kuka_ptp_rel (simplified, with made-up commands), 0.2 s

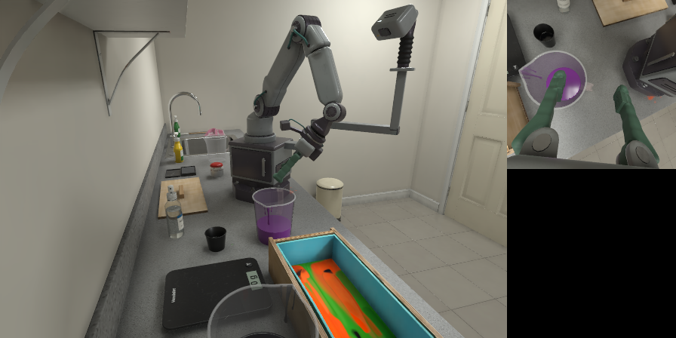R joints -61 38 117 -28 59 -19, 212 203 189, 12 -60 -79, -98 -21 0, 80. Camera 916 538 459, -80 -50 -32, -52 85 -2

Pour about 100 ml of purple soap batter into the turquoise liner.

PTP_REL {A1 0.24, A2 4.01, A3 0.76, A4 -1.73, A5 -4.21, A6 2.69}
